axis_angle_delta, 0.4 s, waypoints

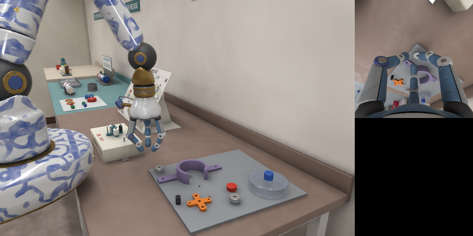R 378 -8 95, 0 1 -100, 100 10 0, 25, tips 0 -20 146, 18 10 146, -17 10 147. Base. Camera 135 -679 411, 43 85 -31, 89 -46 -2

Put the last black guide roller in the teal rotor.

position: 0.5 -11.8 -1.1; rotation: -0.01 0.00 -1.00 26.2; gripper: 2.5; thumb: 0.0 0.0 0.0; index: 0.0 0.0 0.0; middle: 0.0 0.0 0.0
base: 0.0 0.0 0.0
